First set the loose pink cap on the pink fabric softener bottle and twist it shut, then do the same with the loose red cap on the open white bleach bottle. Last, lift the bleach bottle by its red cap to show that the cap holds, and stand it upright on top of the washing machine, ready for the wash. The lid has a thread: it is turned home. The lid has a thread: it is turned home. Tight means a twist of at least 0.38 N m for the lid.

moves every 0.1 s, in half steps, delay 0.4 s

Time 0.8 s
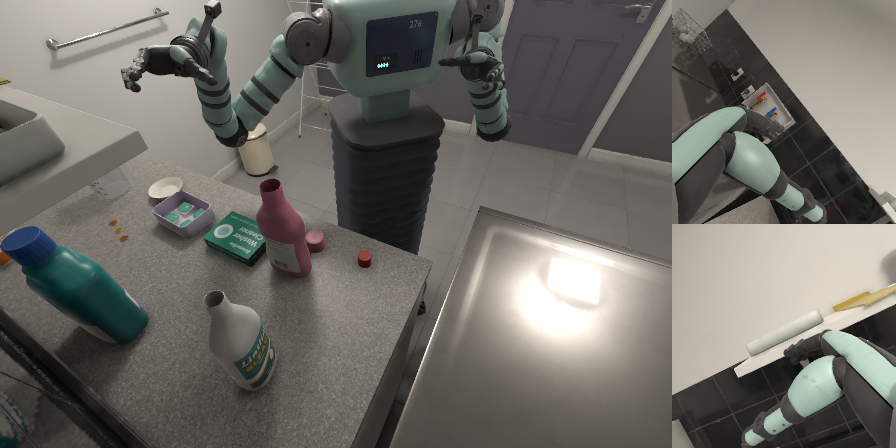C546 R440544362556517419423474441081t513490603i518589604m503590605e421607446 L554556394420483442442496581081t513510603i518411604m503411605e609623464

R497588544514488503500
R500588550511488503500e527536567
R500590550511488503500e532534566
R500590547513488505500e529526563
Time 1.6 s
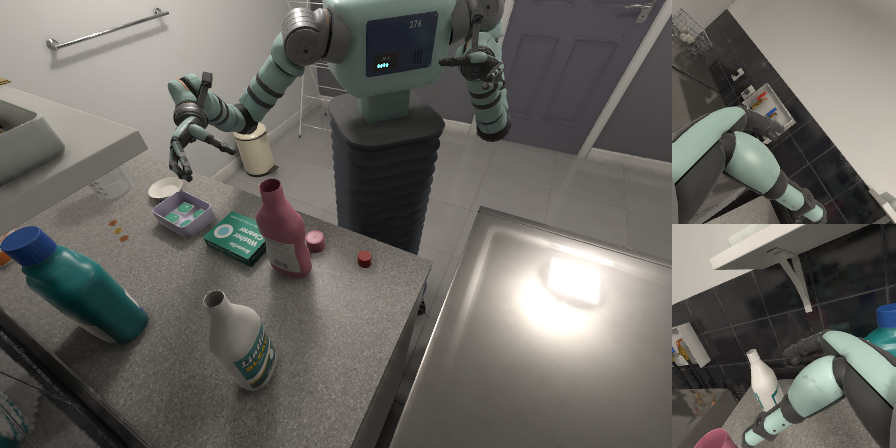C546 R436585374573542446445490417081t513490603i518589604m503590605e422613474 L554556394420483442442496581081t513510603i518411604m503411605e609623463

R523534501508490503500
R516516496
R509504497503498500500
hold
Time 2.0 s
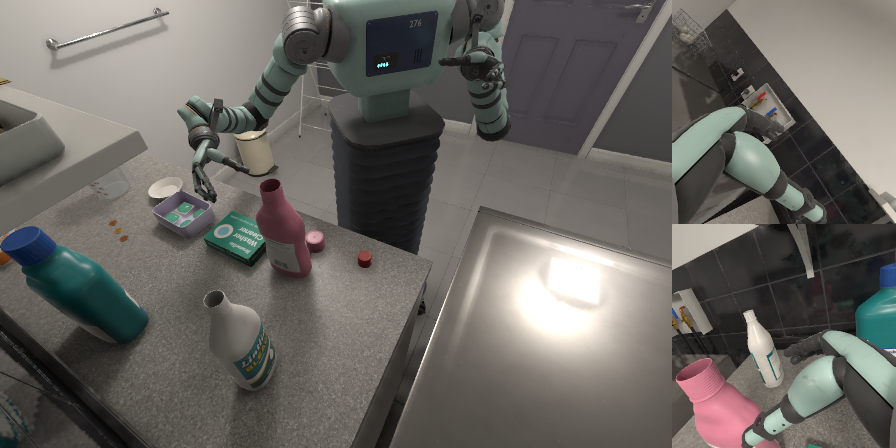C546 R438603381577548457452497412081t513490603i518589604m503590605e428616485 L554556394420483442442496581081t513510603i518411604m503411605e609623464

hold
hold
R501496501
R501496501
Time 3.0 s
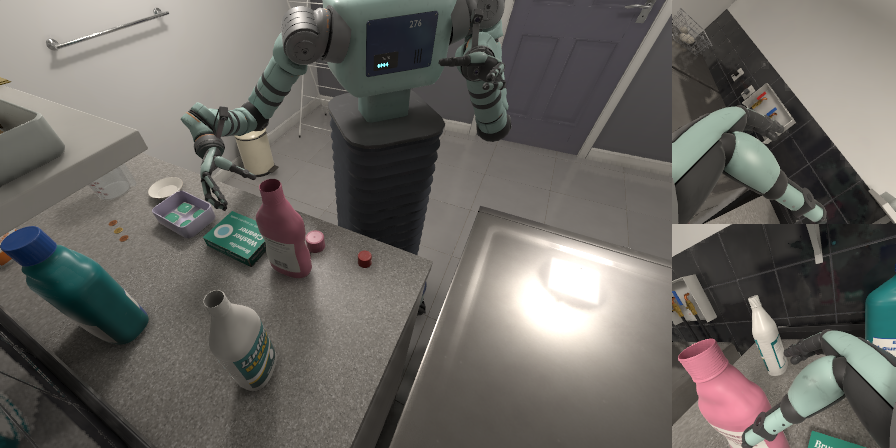C546 R441607381578550462456500410081t513490603i518589604m503590605e428617485 L554556394420483442442496581081t513510603i518411604m503411605e609623464

R517508492
R527514485
R539522480
R546528476e535530479
R548530475e540532476
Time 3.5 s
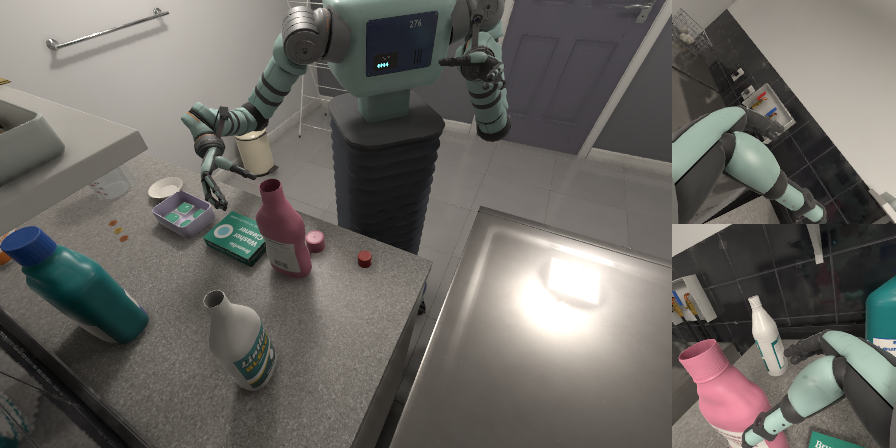C546 R441607381578550461456500410081t513490603i518589604m503590605e428617485 L554556394420483442442496581081t513510603i518411604m503411605e609623464

R549528476
R546524479
R537520484
R529514490
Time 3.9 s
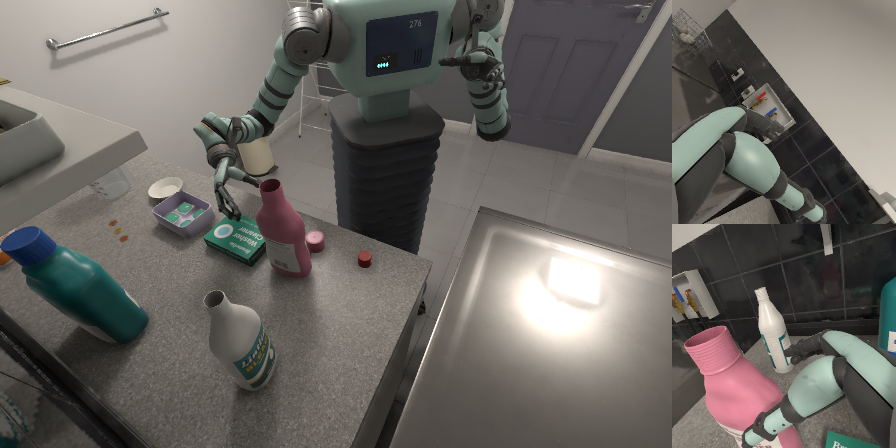C546 R449612376578550461456500410081t513490603i518589604m503590605e433621481 L554556394420483442442496581081t513510603i518411604m503411605e609623464

R519508494
R513504496
hold
hold
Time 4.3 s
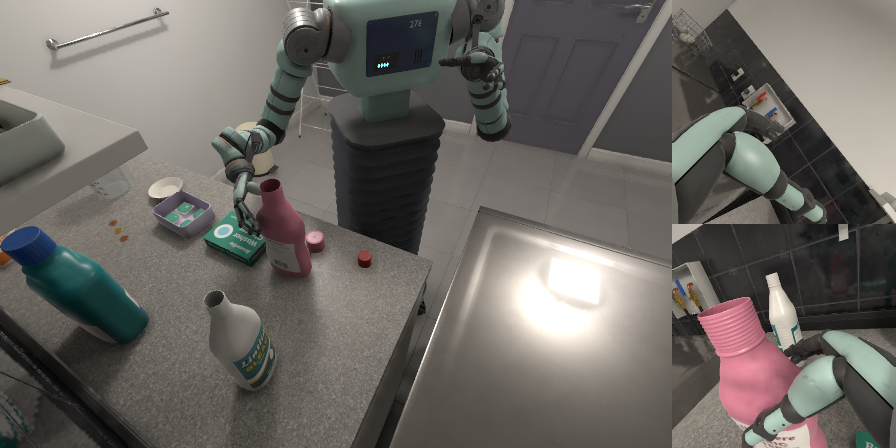C546 R458618371578550462456500410081t513490603i518589604m503590605e441626477 L554556393420483442442495581081t513510603i518411604m503411605e609623464

R501496501
hold
Rt500502501i500498501m500497500
Rt500505501i500495501m500495500
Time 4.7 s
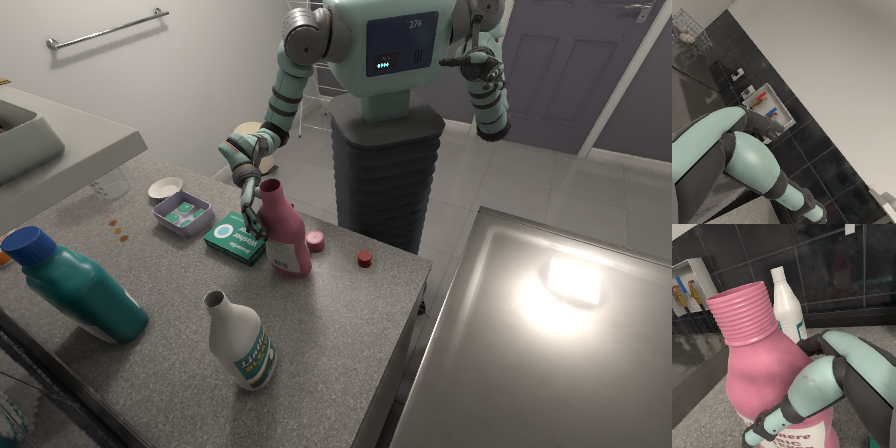C546 R461620370578550462456500410081t513490603i518589604m503590605e443628476 L554556394420483442442496581081t513510603i518411604m503411605e609623464

Rm500495500
Rt500506500i500495500m500495500
Rt500506500i500495500m500495500
Rt500506500i500495500m500495500
Rt500506500i500495500m500495500
Rt500506500i500495500m500495500
Rt500501500i500495500m500495500
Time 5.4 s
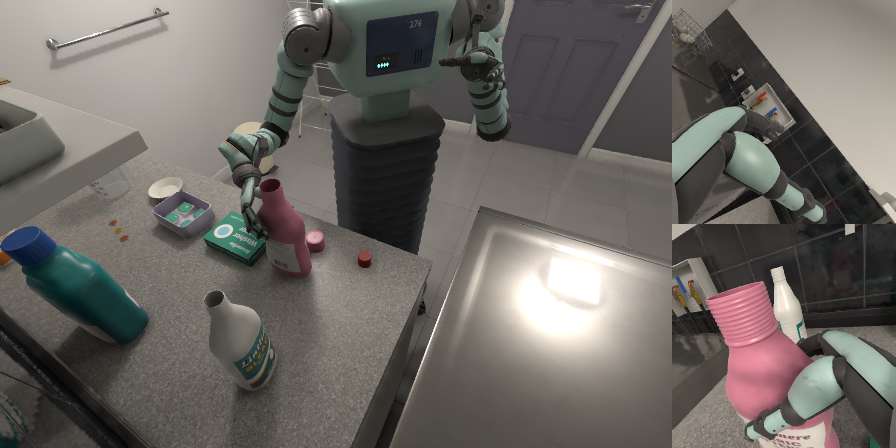C546 R461620370578550462456500410076t513495604i518583605m503584605e443628476 L554556394420483442442496581081t513510603i518411604m503411605e609623464

Ri500499500m500495500
Rt500508500i500497500m500499500
Rt501522499i500489500m500496499
Rt502534496i499480499m500491499
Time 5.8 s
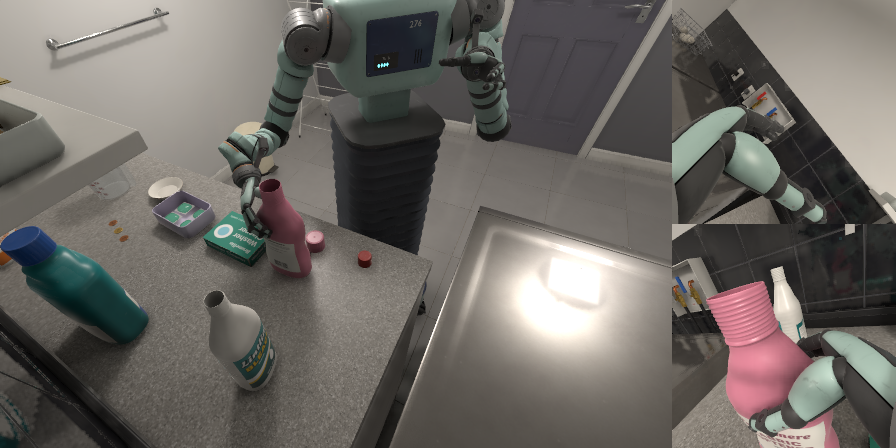C546 R461620370578550462456500410063t513502604i518577605m504578605e443628476 L554556394420483442442496581081t513510603i518411604m503411605e609623464

Rt502536494i499477498m500488499
Rt502535493i499476497m500487498
R501492501
R503488500
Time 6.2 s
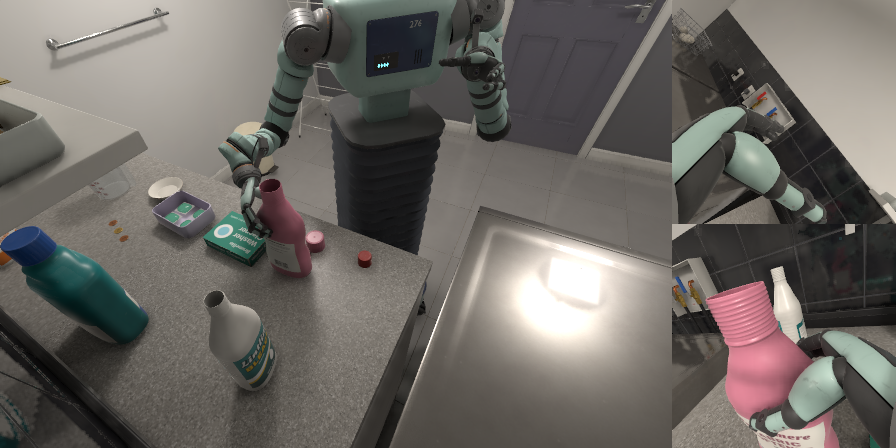C546 R461620370578550462456500410061t513503604i518576605m504576605e443628476 L554556393420483442442495581081t513510603i518411604m503411605e609623464

R513482493500496500500m501488499
R529478484500490500500
R549480471500480500500
R566484460499472501500e494494432
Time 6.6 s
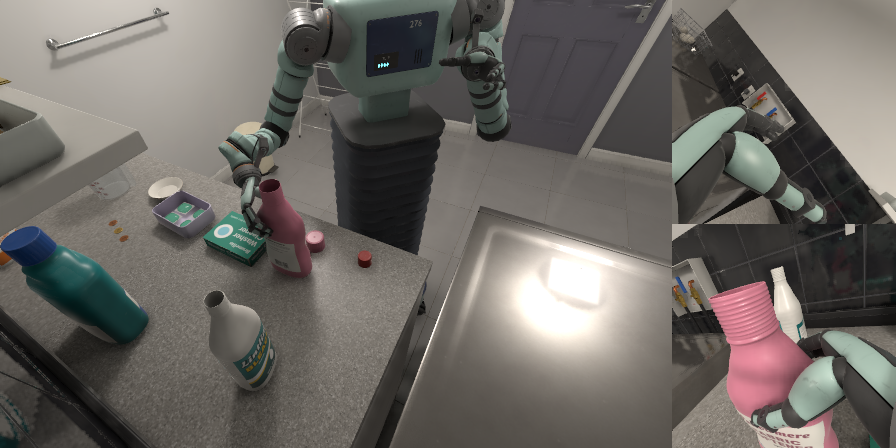C546 R461620370578550462456500410057t513505605i517575605m503576605e443627476 L554556394420483442442496581081t513510603i518411604m503411605e609623464

R577488453499468501500e503494421
R581492449499466499500
R582494448500466500500
R580492450500468500500
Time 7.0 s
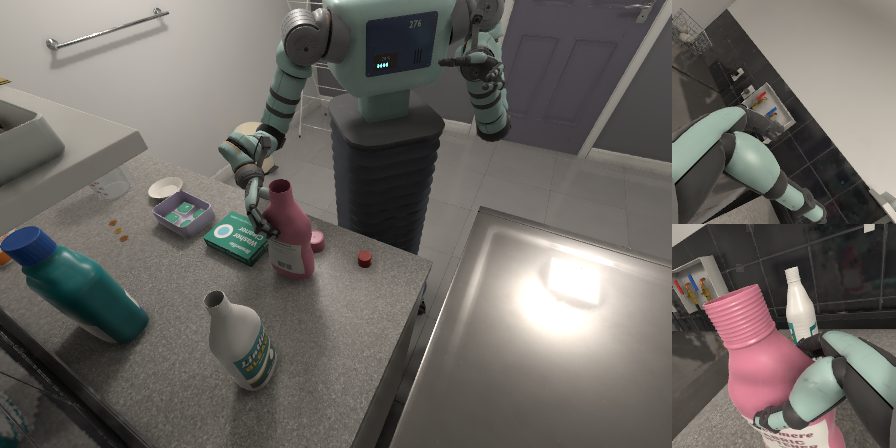C546 R467617366581550468463501407057t511505604i517575605m503576605e441627469 L554556393420483442442496581081t513510603i518411604m503411605e609623464

R571496459500472500500t506534493
R558500468499476499500
R536504480497484500500
R517506492e519502482
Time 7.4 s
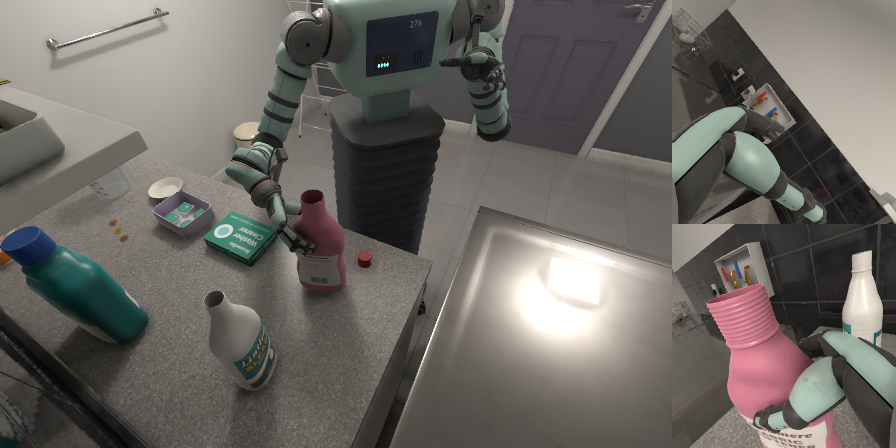C546 R485617355586550490488500401057t511505604i517575605m503576605e442624451 L554556393420483442442495581081t513510603i518411604m503411605e609623464

R506506500500498500500
R501504504
hold
hold
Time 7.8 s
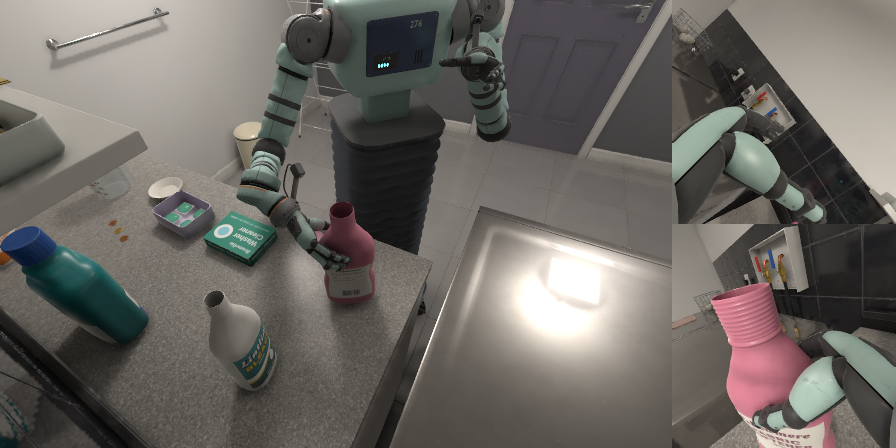C546 R497619348586550505506500400057t512505604i517575605m503576605e446621438 L554556393420483442442495581081t513510603i518411604m503411605e609623464

hold
R503498503t502518499i500488500m500494500
Rt499500500i500500501m500500501
R501498501t500499500i500501500m500501500
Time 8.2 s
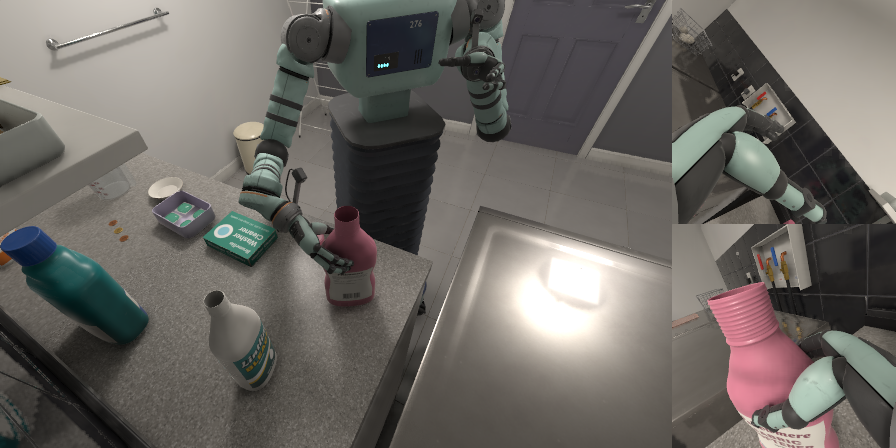C546 R498620348586550506507500400057t512505604i518575605m503576605e448622437 L554556394420483442442496581081t513510603i518411604m503411605e609623464

Rt500499500i500501500m500502500
Rt500499500i500502500m500502500
Ri500503500m500503500
Rt500492500i500508500m500508500
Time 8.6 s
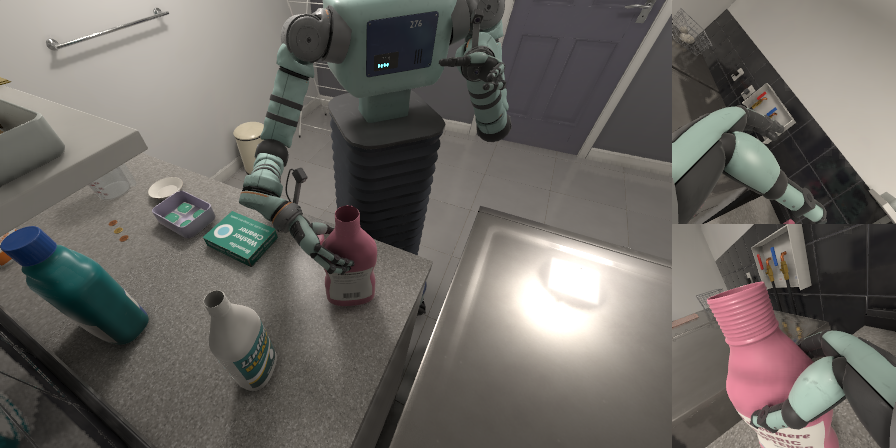C546 R498620348586550506507500400060t513504605i518576605m503576606e448622437 L554556393420483442442495581081t513510603i518411604m503411605e609623464

Rt500488499i500511499m500511500
Rt500488497
Rt500495499
hold
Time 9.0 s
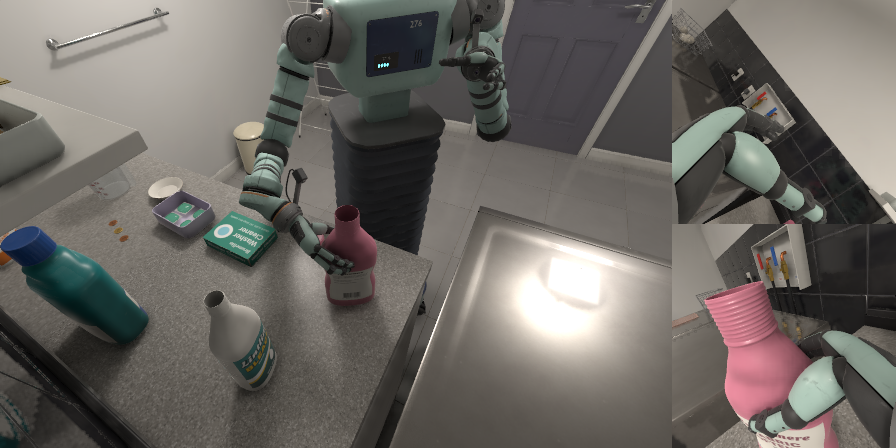C546 R498620347586550506507500400066t513500604i518578605m503579606e448622437 L554556393420483442442495581081t513510603i518411604m503411605e609623464

Rt500501501
hold
hold
R497494503 L499502499500502497500
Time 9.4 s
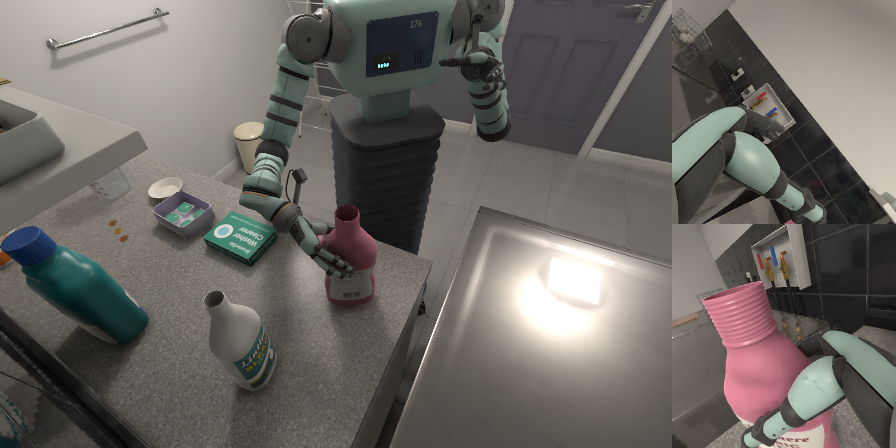C546 R498620347586550506507500400081t513488603i518589604m503589606e448622437 L554556393420483442442495581081t513510603i518411604m503411605e609623464

R491490503 L493512490500504494500
R477482502 L482528475503508489500
R462474500 L470544462506514480500
R448466500 L462556451508518476500e538470473
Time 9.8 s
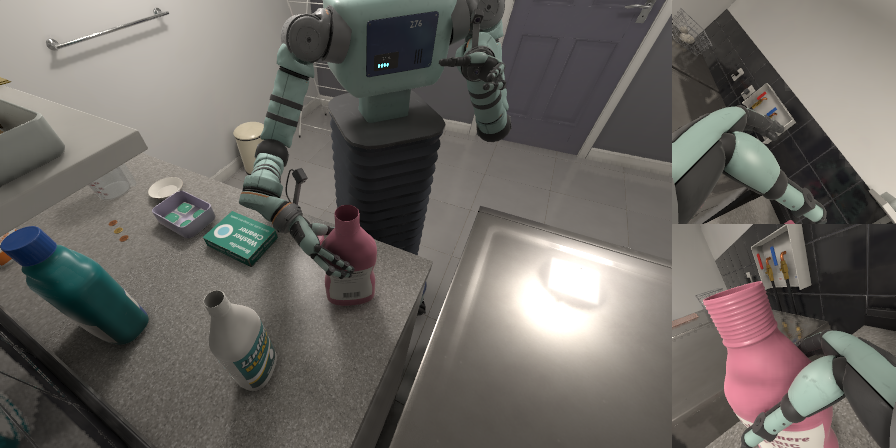C546 R498620347586550506507500400081t513489603i518589604m503589606e448622437 L554556393420483442442495581081t513510603i518411604m503411605e609623464

R436460499 L459564445509518475500e537464466
R438462506497496506500 L457566442508520473500e531458460
R447472519494492514500 L457566442508520473500e524452453
R465486536489486524500 L457566442509520472500e515448448
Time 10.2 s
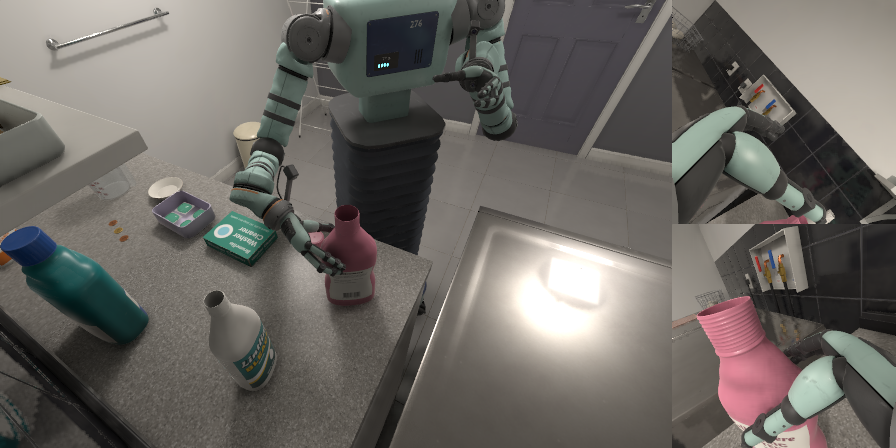C546 R493617347586550506507500400081t513489603i518589604m503589606e444620437 L550563388416492447447498585081t513510603i518411604m503411605e613621462

R484502553485478533500 L455568443509520472500e505444444
R499514564484474539500 L455566443509520472500
R506522568483474543500 L457566442508520471500
R509524571481472545500e482500536 L457564442508520471500
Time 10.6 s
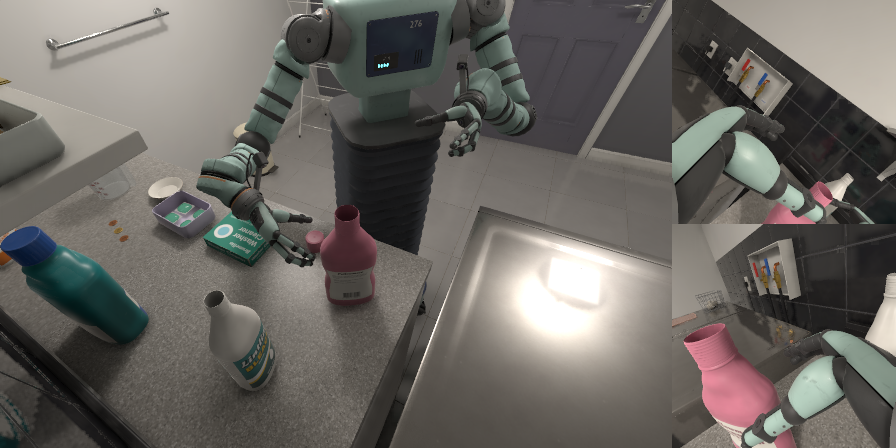C546 R479611348584554507510498400081t513489603i518589604m503589606e435615437 L540578375409512460460502592081t513510603i518411604m503411605e619613453

R509524571483470543500e483500535 L458560446508518473500
R510526573483470543500e482498536 L466548455506514478500
R510526573481472545500e483498538 L477534469505510485500
R509530568483472543500e489500538 L488516484503506492500
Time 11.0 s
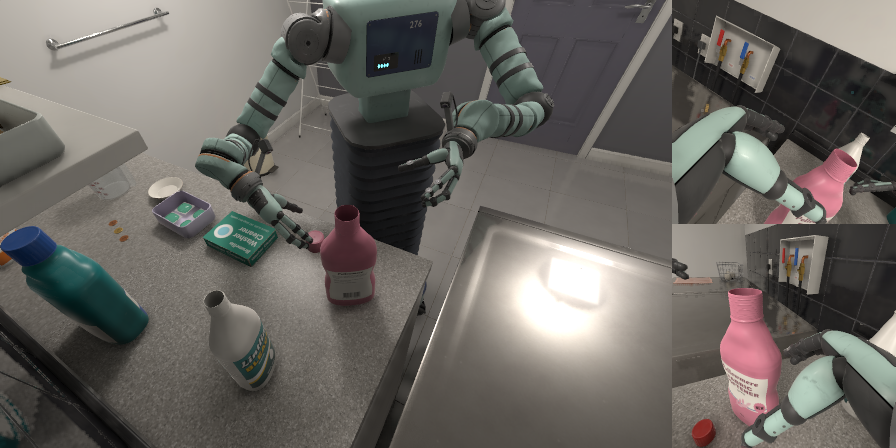C546 R477614361563577512528491404081t513489603i518589604m503589606e429613444 L530595362409533475475502597081t513510603i518411604m503411605e619600441

R511540561484474539500 L497504497502502496500
R510550546486478532500
R509562527491484525500
R504560513494488520500e525526523 L500496503
